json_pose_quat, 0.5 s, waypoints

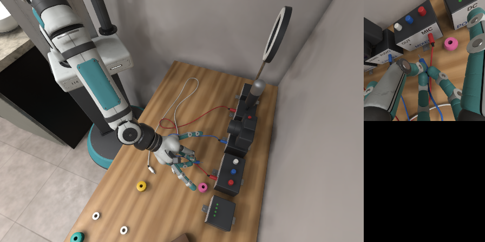R 691 204 100, 49 58 -65, -42 -50 -76, 6, tips 0 -8 144, 97 -32 141, 10 8 146, -9 8 146, -98 -32 141. Camera 868 65 719, -46 27 -85, 51 86 -1
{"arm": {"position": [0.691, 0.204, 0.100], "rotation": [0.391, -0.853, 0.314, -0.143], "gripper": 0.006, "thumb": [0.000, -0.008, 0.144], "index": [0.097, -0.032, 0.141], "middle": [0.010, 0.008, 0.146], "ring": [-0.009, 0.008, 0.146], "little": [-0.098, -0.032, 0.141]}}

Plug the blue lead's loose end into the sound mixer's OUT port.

{"arm": {"position": [0.677, 0.257, 0.071], "rotation": [0.380, -0.816, 0.394, -0.183], "gripper": 0.000, "index": [0.099, -0.032, 0.140], "middle": [0.005, 0.007, 0.145], "ring": [-0.006, 0.008, 0.145]}}
